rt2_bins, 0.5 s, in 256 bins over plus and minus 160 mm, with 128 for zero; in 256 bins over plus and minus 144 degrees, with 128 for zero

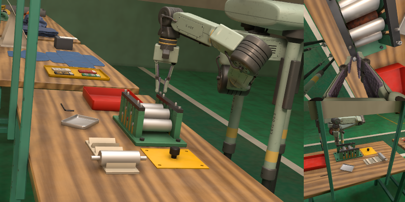R 496 -33 140, 0 0 -100, 90 -43 0, 14. Base. Camera 1220 1562 474, -39 -90 -22, -92 37 13

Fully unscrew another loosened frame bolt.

0 131 150 139 128 128 75 226 128 128 128
